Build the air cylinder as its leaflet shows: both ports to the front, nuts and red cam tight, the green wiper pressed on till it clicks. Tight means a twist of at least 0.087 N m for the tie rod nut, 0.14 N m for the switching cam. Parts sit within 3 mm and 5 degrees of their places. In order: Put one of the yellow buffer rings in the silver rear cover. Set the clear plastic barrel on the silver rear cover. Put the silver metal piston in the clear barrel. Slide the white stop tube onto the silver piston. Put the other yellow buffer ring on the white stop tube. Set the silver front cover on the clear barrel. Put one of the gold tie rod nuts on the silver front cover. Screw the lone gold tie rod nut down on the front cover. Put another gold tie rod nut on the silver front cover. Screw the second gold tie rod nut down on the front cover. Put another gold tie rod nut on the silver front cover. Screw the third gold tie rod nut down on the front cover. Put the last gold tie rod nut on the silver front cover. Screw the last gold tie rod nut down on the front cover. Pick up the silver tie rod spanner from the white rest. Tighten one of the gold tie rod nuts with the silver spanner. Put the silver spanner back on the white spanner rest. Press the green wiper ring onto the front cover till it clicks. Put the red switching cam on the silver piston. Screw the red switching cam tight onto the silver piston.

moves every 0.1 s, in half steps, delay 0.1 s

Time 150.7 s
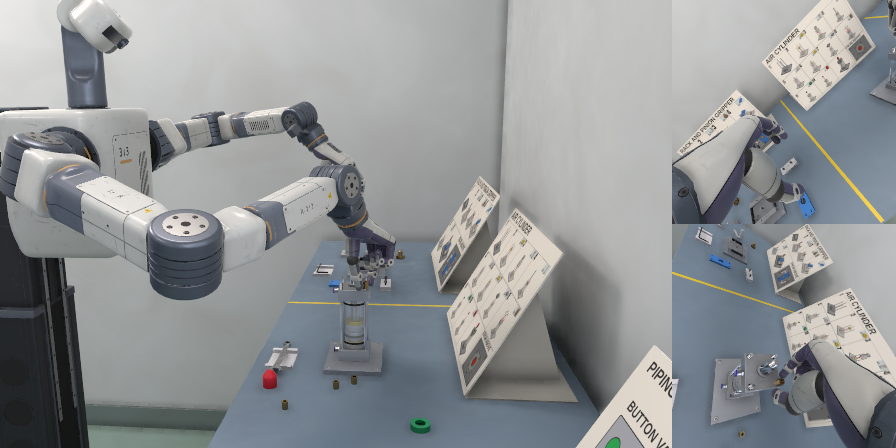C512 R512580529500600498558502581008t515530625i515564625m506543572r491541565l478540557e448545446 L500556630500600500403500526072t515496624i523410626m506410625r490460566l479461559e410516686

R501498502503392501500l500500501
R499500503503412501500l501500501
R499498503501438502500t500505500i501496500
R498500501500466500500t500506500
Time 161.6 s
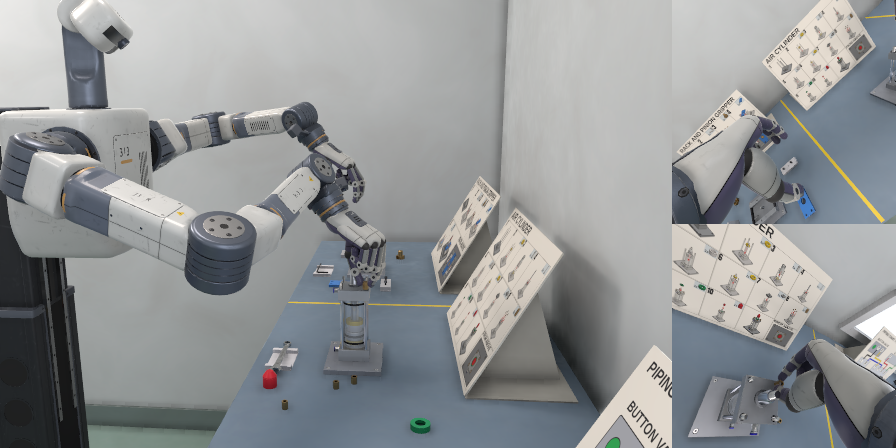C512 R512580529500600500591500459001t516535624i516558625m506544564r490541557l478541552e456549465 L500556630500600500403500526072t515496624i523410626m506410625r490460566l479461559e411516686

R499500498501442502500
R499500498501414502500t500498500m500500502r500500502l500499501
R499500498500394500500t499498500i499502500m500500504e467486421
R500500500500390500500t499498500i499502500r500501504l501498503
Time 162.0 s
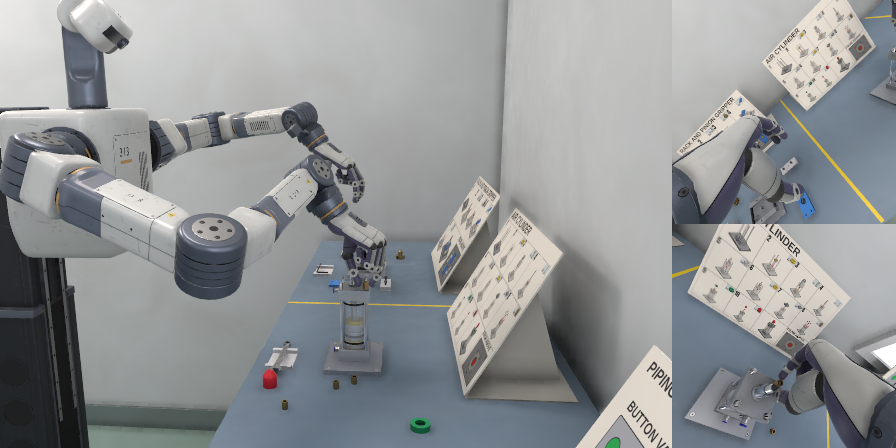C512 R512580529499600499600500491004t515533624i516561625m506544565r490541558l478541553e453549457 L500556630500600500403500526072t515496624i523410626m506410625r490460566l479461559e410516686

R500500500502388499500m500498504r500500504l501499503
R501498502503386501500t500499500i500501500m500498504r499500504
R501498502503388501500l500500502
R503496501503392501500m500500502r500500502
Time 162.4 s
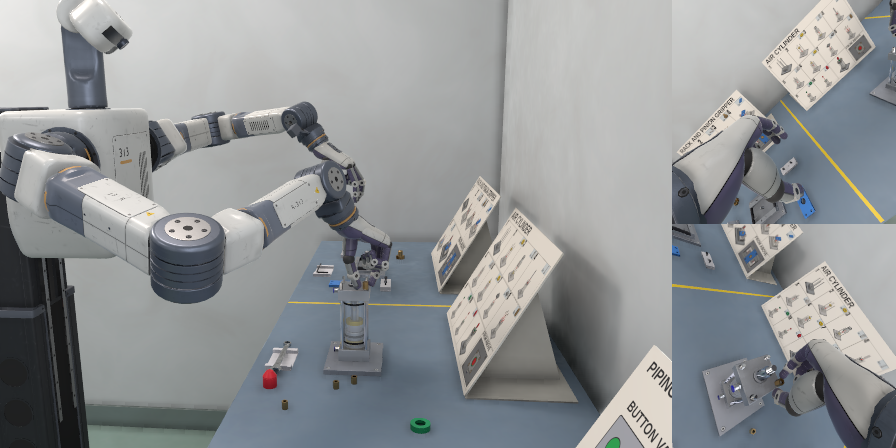C512 R512580529500600498580501560006t515531624i515563625m507542570r490541563l479539556e448546447 L500556630500600500403500526072t515496624i523410626m506410625r490460566l479461559e411516686

R503498501503390501500m500501502r500500502l500500502
R501500502503390501500
R499500503503408501500r500499501l500500502
R499498503503434501500t500501501m499501502
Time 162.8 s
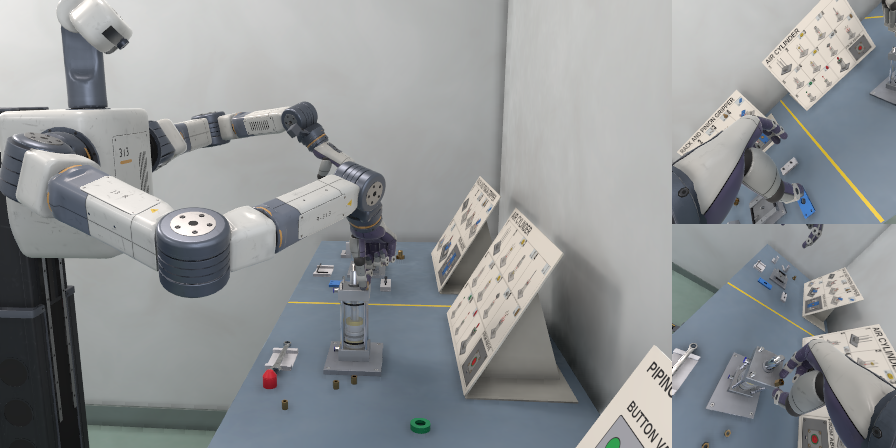C512 R512580529500600499513501599007t515531624i515564625m507542573r490541565l478539559e453545454 L500556630500600500403500526072t515496624i523410626m506410625r490460566l479461559e411516686

R498498501500462500500t500503501i500497501
R497498499500480500500t500504500m500501501l501500500
R499500498t500506500i500495500
R500500500500502500500t500503499
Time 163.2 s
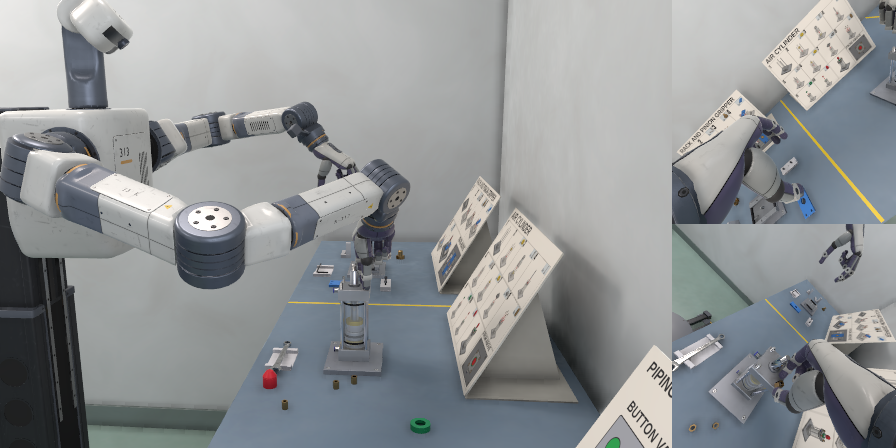C512 R512580530500600500490500599004t515533625i515562626m506543574r490540566l478539560e454545457 L500556630500600500403500526072t515496624i523410626m506410625r490460566l479461559e411516686

R500502500500514500500t501506498i501493498m500500499r500501499l500500499
R498502501500528500500t501510497i502490497m500500497r500500497l500500497
R500500500500554500500t501511496i502490496e478502459
R500500500499584498500m500500497r500500497l501500497
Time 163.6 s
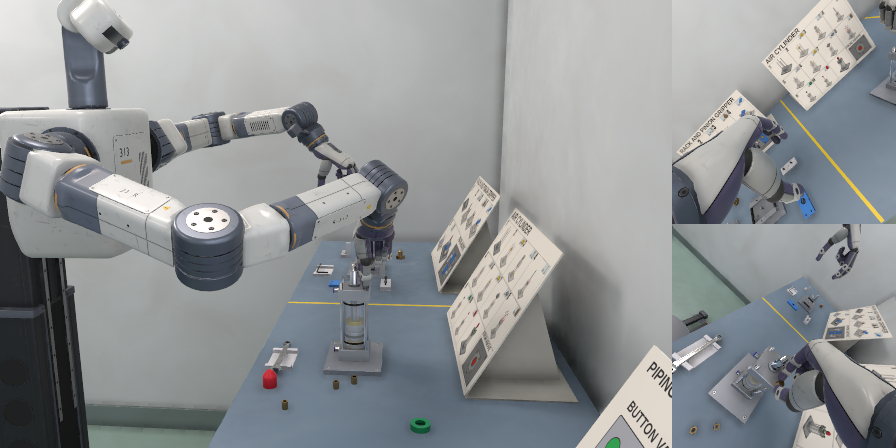C512 R512580530500600500497500600000t515536624i516557625m506543573r490540565l479539558e454545456 L500556630500600500403500526072t515496624i523410626m506410625r490460566l479461559e411516686

R498500501499602498500t502511497i501491497m500500497r500500497
R498500501500608500500m500500497r500500497l501501498e473518467
R500500500502610499500m500500497r500500497l500500498
R501502502502614499500
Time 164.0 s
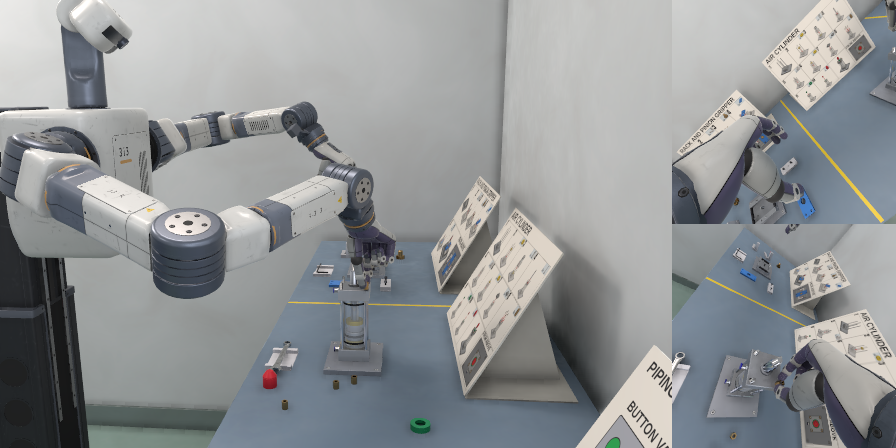C512 R512580530500600499561501579000t514538624i516558625m507544569r490540560l479540555e448547447 L500556630500600500403500526072t515496624i523410626m506410625r490460566l479461559e410516686

R503500501500614500500m500500497r500501497l500500498
R503500501500614500500
R502500499500614500500m500500497l500501498e532508563
R502500499500614500500
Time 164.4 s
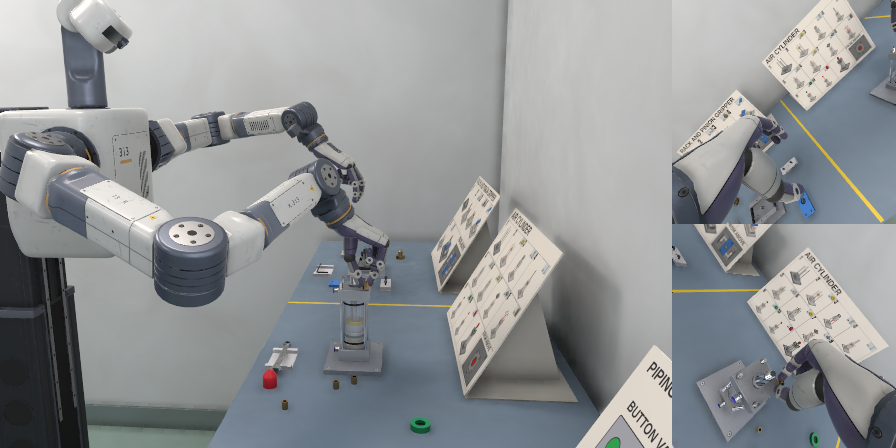C512 R512580530500600500598500518000t515537624i516557625m507544565r490541557l479540552e451549454 L500556630500600500403500526072t515496624i523410626m506410625r490460566l479461559e411516686

R502500499497598499500m500501498r500501499l500501499e533498572
R501500497497570499500
R501500497498540501500
R501500497498518501500r499502499l500501500
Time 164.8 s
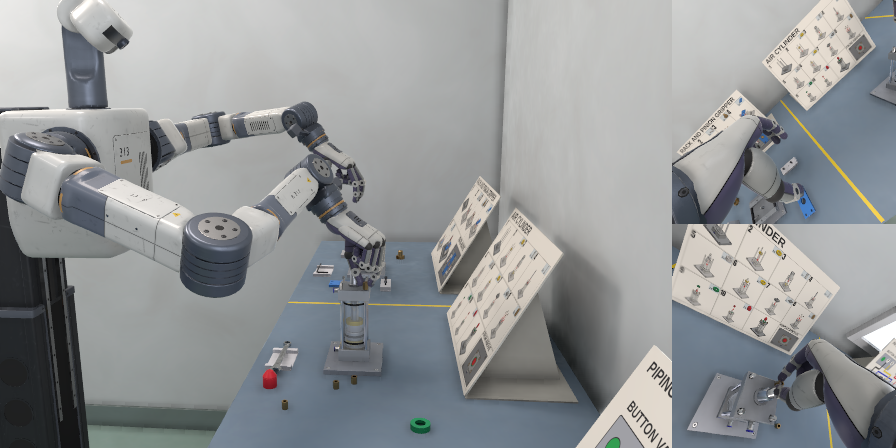C512 R512580530501600500592499462000t515537624i516557625m507545563r490542556l478541551e456550465 L500556630500600500403500526072t515496624i523410626m506410625r490460566l479461559e411516686

hold
R499500498
hold
Rt501508498i501494498
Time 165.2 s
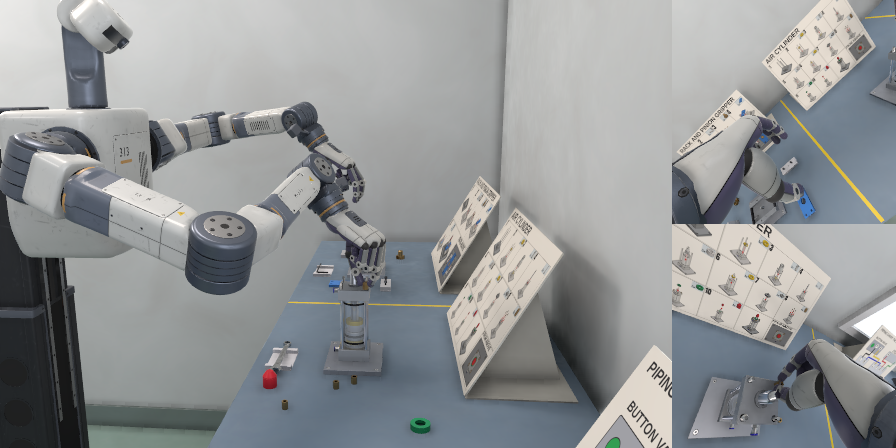C512 R512580530501600500590499457000t515537624i516557625m507545563r490543556l478542551e456550466 L500556630500600500403500526072t515496624i523410626m506410625r490460566l479461559e411516686

R499502498501496502500t500502499i500498499
R499502498501492502500t500499500i500501500
R499502498500480500500t500497500i500503500
R499500498500464500500t500495500i500505500
R501500497500434500500i499504500
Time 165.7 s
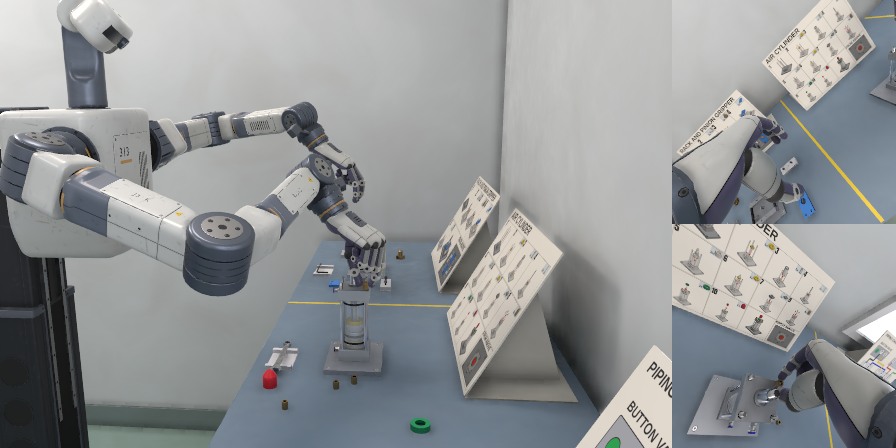C512 R512580529500600500595500469004t515533624i516560625m507545563r490543556l478542551e455550462 L500556630500600500403500526072t515496624i523410626m506410625r490460566l479461559e411516686

R502500499501408502500t500497500m500499503r500498502l500499502
R499500498500392500500m500498504r500499504l500499503e467482421
R498500501500388500500i500501500m500499507r500497504l501498505
R500500500500386500500r500499505l501499503
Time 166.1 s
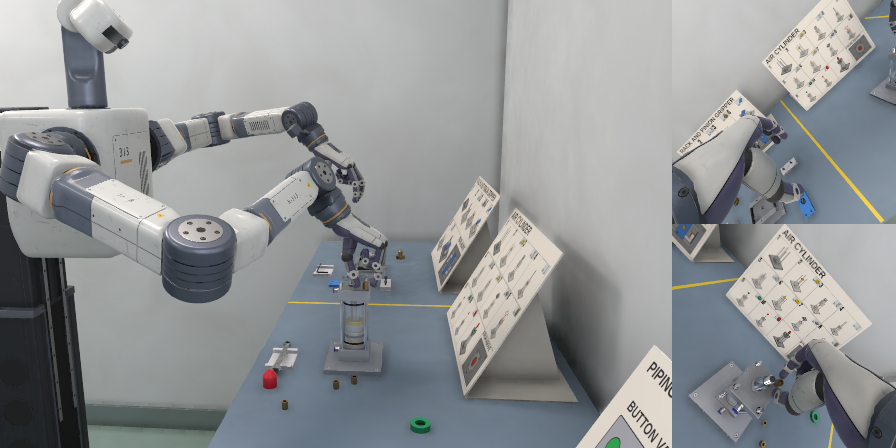C512 R512580529500600498595501532007t515531624i515563625m507543568r490541560l478541554e450547450 L500556630500600500404500526072t515496624i523410626m506410625r490460566l479461559e410516686

R503498501503388501500r500500504
R503498501503390501500m500500502r500500504l500500502
R503498501503392501500m499500502r500500502
R501498502503390501500m499500502r500500502l500500502
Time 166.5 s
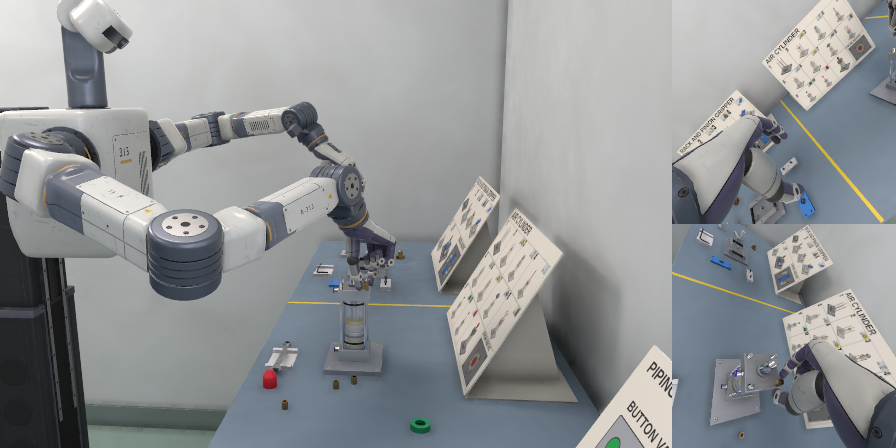C512 R512580529500600498550501587008t515531624i515564625m507543572r490540564l478540557e449545447 L500556630500600500403500526072t515496624i523410626m506410625r490460566l479461559e410516686

R499498503503394501500m500500502r500500502
R499500503503416501500m500500502
R498500501500442500500t500505500i500496500l501499501
R499500498500468500500
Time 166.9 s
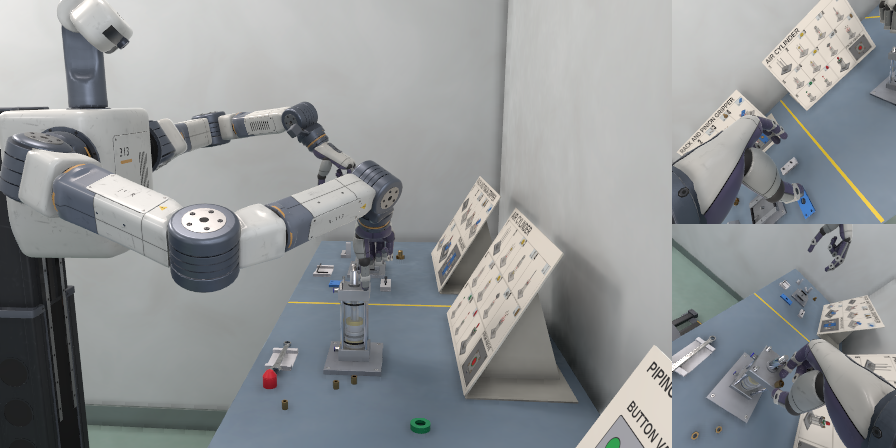C512 R512580530500600500496500600006t515532624i516563625m506543574r490540566l478540559e454545456 L500556630500600500403500526072t515496624i523410626m506410625r490460566l479461559e411516686

R499498498500484500500t499505500i500496500
R499500498500498500500t499503500i500495500
R500500500500506500500t500503499i500497499r500500499
R498500501500518500500t501507498i501493498m500500498r500500498l500500499
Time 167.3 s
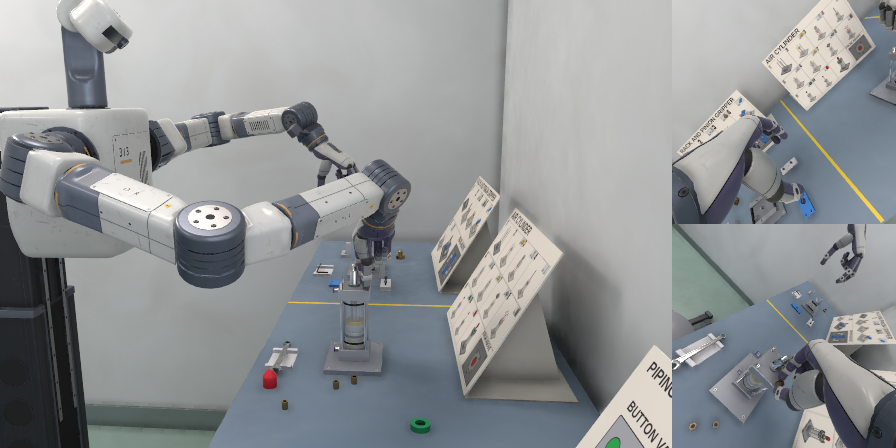C512 R512580529500600500489500599000t515536625i516559626m506543574r490540566l479539559e455544457 L500556630500600500403500526072t515496624i523410626m506410625r490460566l479461559e411516686

R500500500500534500500t502511496i502490496m500500497r500500497l501500497
R500500500500564500500t501511496m500500497r500500497
R500500500500590500500t501511496m500500497r500500497l501501497
R498500501500604500500m500500497r500500497
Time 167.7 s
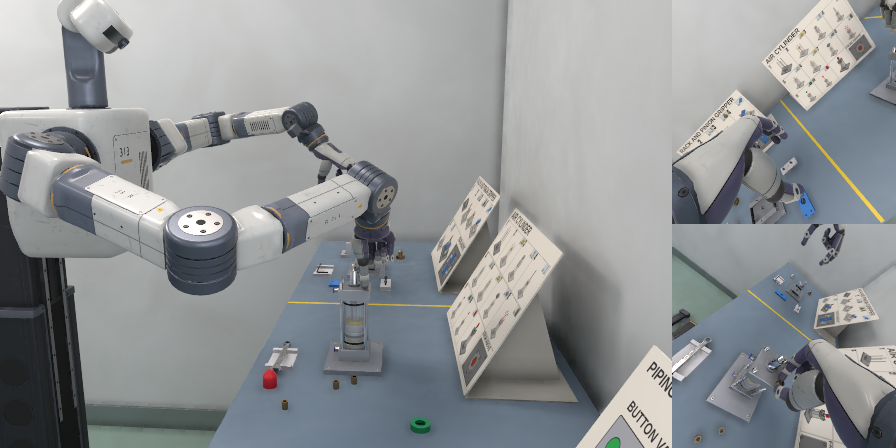C512 R512580529500600499527501596000t515537624i516557625m506543571r490540563l479539556e450546450 L500556630500600500403500526072t515496624i523410626m506410625r490460566l479461559e410516686

R498500501500608500500m500500497r500500497l500500498e478516474
R501500502500610500500t502510497i501490497m500500497r500500497l500500498
R501500502500612500500
R501500502499616498500m500500497r500501497l500501498
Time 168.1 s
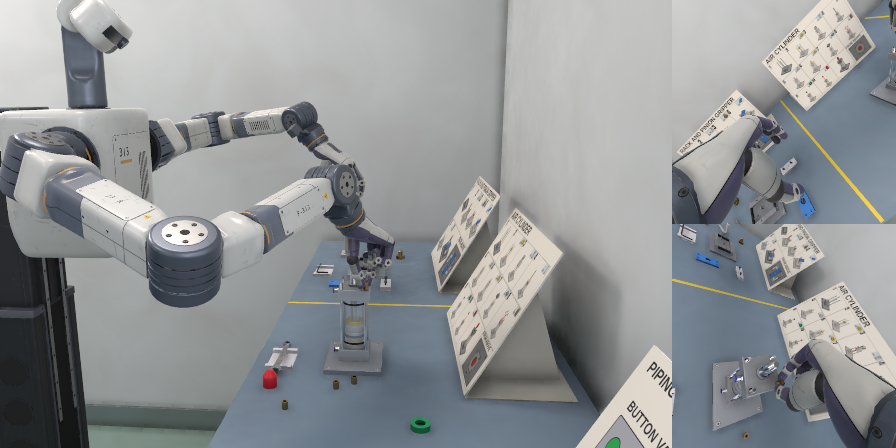C512 R512580530500600500577501563000t514537624i516558625m506544567r490540559l479540554e448548447 L500556630500600500403500526072t515496624i523410626m506410625r490460566l479461559e410516686

R503500501499616498500
R502500499499614498500m500500497e534504566
R502500499500612500500m500501498r500501499l500501499
R501500497500592500500
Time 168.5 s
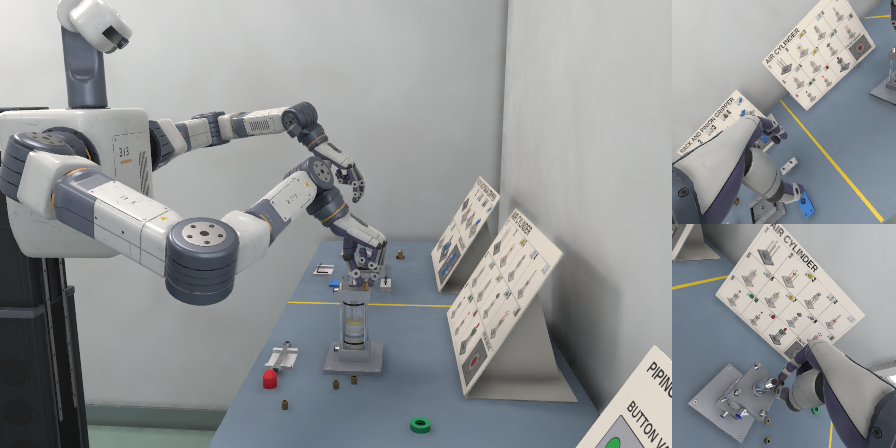C512 R512580530500600500599500485000t515537624i516557625m506544564r490541557l478541552e453550459 L500556630500600500403500526072t515496624i523410626m506410625r490460566l479461559e411516686

R501500497498562501500t501508497i501492497m500501499
Rt500503499i500497499m500499500
R501500497498506501500t500499500i500501500m500499501r500499500l500499501
R499500498498486501500t500498500i500504500e498490487
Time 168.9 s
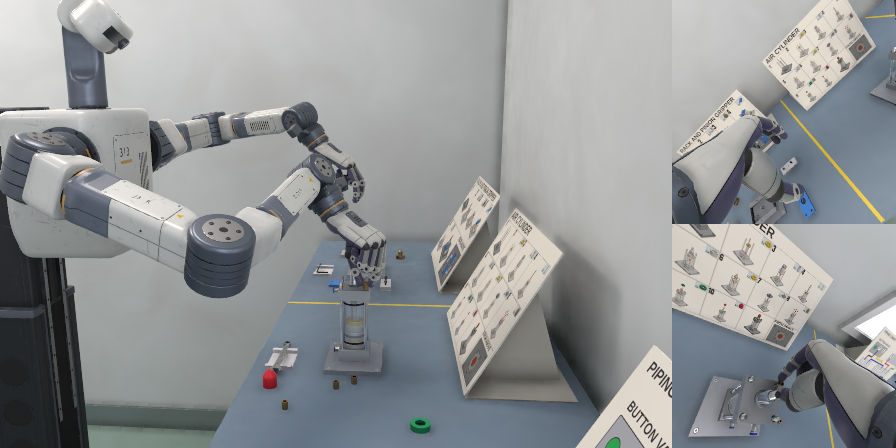C512 R512580530500600500591500459000t515535624i516558625m506544564r490541557l478541551e456551465 L500556630500600500403500526072t515496624i523410626m506410625r490460566l479461559e411516686

R499500498500470500500t500496500i500505500
R499500498500440500500t500497500i499504500
R499502498500412500500t500497500m500500502r500500502l501500502
R499500498500394500500t500498500m500498504r500500504l500500502
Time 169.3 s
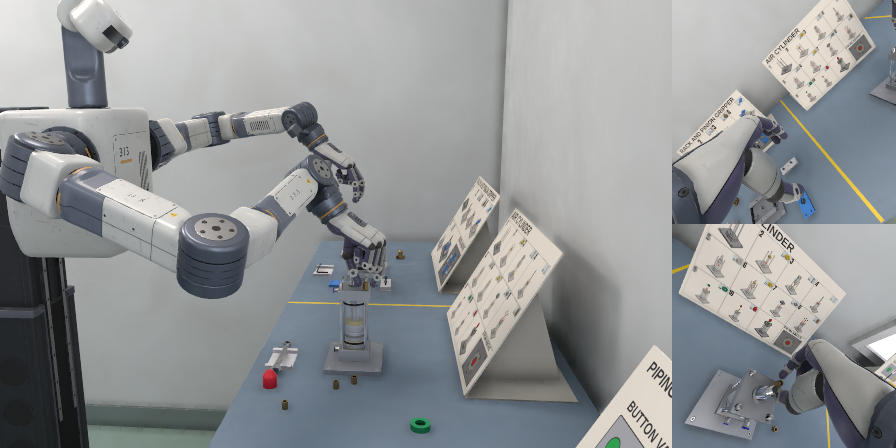C512 R512580529500600499600500492006t515532624i515563625m506544565r490541557l478541553e453549457 L500556630500600500403500526072t515496624i523410626m506410625r490460566l479461559e410516686

R500500500501388502500i500501500m500500507r500499504l501499505e469484432
R500500500501386502500m500500505r500500505
R501498502503388501500t500499500r500500504l500500503
R501498502503390501500m500500502r500501503l500500502
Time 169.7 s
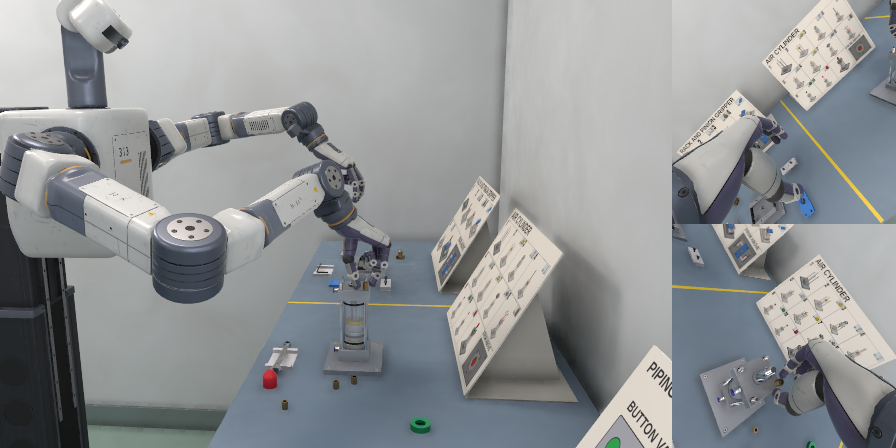C512 R512581529499600498579502561008t515531624i515564625m507543571r490540563l479540557e448546447 L500556630500600500403500526072t515496624i523410626m506410625r490460566l479461559e410516686

R503498501503392501500m500500502r500500502
R502498499503392501500m500500502
R501498502503390501500m500501502l500499501
R499498503503408501500
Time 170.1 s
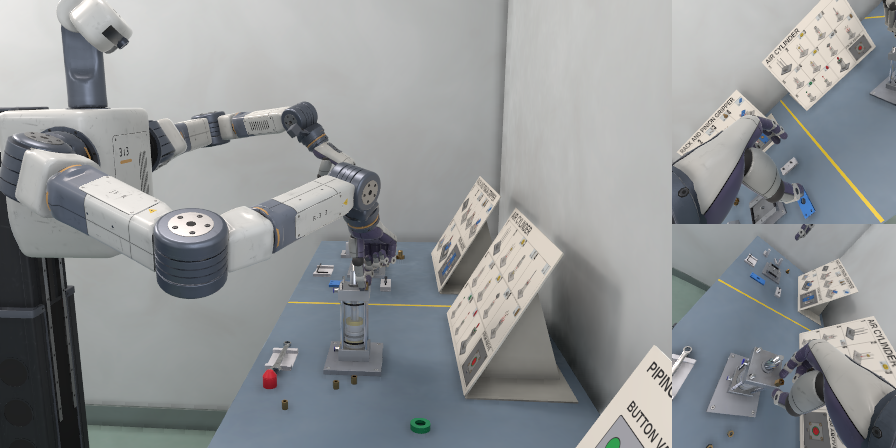C512 R512580529500600499520501598008t515530624i515564625m507543573r491540565l479539559e451545451 L500556630500600500403500526072t515496624i523410626m506410625r490460566l479461559e411516686

R498500504503436501500t500503500i500498500
R498500501502464499500t500504500i500496500
R499498498500482500500
R501500497t500504500i500496500
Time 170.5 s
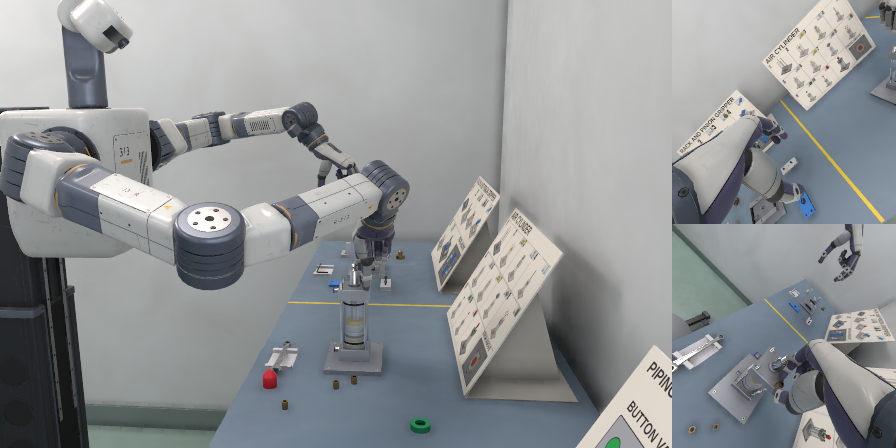C512 R512580530500600500489500599004t515533624i515561625m507544574r491540565l478539559e454545457 L500556630500600500403500526072t515496624i523410626m506410625r490460566l479461559e411516686

R500500500500504500500i500496500
R498502501500516500500t500499500i500499500
R498500501500530500500t501504499i501496499m500500499
R500500500499558498500t501508497i501492497m500500497r500500498l501501498
